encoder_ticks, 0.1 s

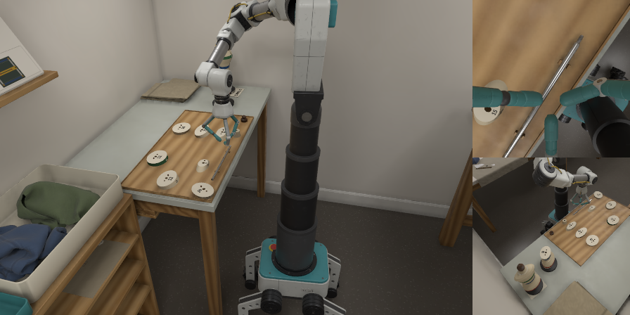R joints 68 49 -108 116 -121 67 81, 317 -159 860, 0 0 -100, -99 10 0, 21, tips 0 -17 167, 15 9 167, -15 9 167. Torso joints 533. Base. Camera 60 1122 1652, 14 -83 -55, -99 -14 -3
2818,2607,819,3363,675,2809,2974,21,0,-17,167,15,9,167,-15,9,167,533,0,0,2048

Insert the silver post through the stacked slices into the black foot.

2797,2579,821,3344,658,2806,2999,22,0,-17,167,15,9,167,-15,9,167,533,0,0,2048
